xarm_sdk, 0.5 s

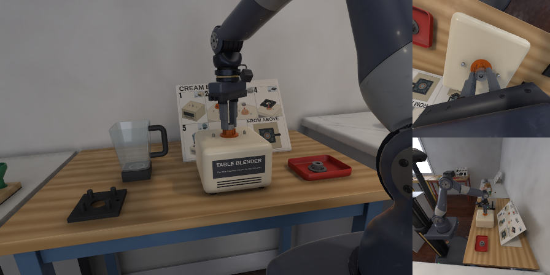R 519 117 170, 0 0 -100, -55 84 0, 26. Camera -112 303 335, 94 -18 -29, -20 -98 -5
arm.set_servo_cartesian([518.6, 117.2, 169.8, -180.0, 0.1, -146.7])
arm.set_gripper_position(200)

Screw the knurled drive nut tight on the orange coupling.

arm.set_servo_cartesian([518.5, 117.2, 170.4, -180.0, 0.0, -152.7])
arm.set_gripper_position(0)
